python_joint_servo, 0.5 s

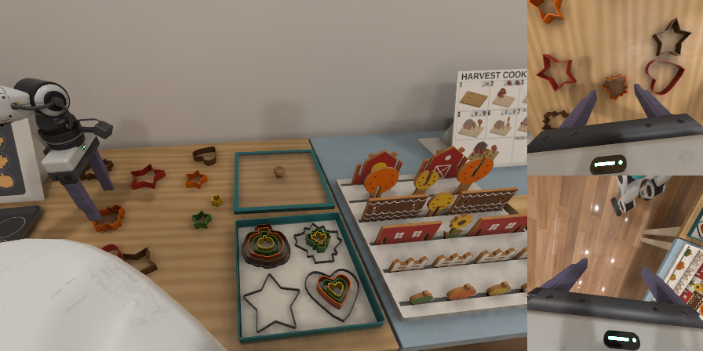R joints 155 78 -118 118 -61 115 -102, 300 -370 324, 0 0 -100, 56 83 0, 128. L joints 74 114 -88 97 -85 76 -59, 220 641 77, 0 0 -100, -67 -75 0, 89. Torso joints 399. Base. Head 40 40. Camera 135 55 528, 58 49 -64, 65 -76 0
right.servo_j([2.703, 1.355, -2.054, 2.053, -1.060, 2.012, -1.786])
right.gripper.move(0.128)
left.servo_j([1.288, 1.988, -1.535, 1.689, -1.485, 1.333, -1.036])
left.gripper.move(0.089)
torso.move(0.399)
base.move(0.000, 0.000, 0.000)
head.move(0.701, 0.699)

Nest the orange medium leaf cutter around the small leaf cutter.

right.servo_j([2.702, 1.356, -2.055, 2.054, -1.061, 2.012, -1.786])
left.servo_j([1.277, 1.968, -1.598, 1.676, -1.489, 1.259, -1.035])
head.move(0.700, 0.699)
